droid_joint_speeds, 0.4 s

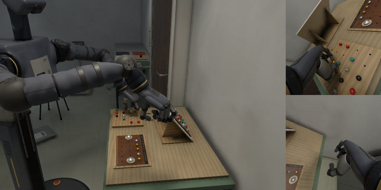R joints 92 37 -83 75 -114 70 -140, 701 -220 254, 0 0 -100, 100 0 0, 28, tips 16 17 107, 16 77 108, 6 43 74, -10 40 66, -21 39 59. L joints 61 62 -84 120 38 -56 57, 491 221 48, 0 0 -100, -97 23 1, 2, tips 17 -34 106, 19 -58 108, 7 -45 63, -10 -41 57, -22 -41 52. Torso joints 737. Base. Camera 782 -857 625, -19 90 -39, 98 21 1

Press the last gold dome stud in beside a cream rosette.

[0.00, 0.00, 0.00, 0.00, 0.00, 0.01, 0.00, 0.70, 0.000, 0.000, 0.000, 0.000, 0.000, 0.000, 0.000, 0.000, 0.000, 0.000, 0.000, 0.000, 0.000, 0.000, 0.000, 0.09, -0.67, -0.01, -0.33, -0.03, -0.23, 0.03, 1.00, 0.000, 0.000, 0.000, 0.000, 0.000, 0.000, 0.000, 0.000, 0.000, -0.001, -0.006, -0.003, 0.000, 0.000, 0.000, -0.002, 0.000, 0.000, 0.000]
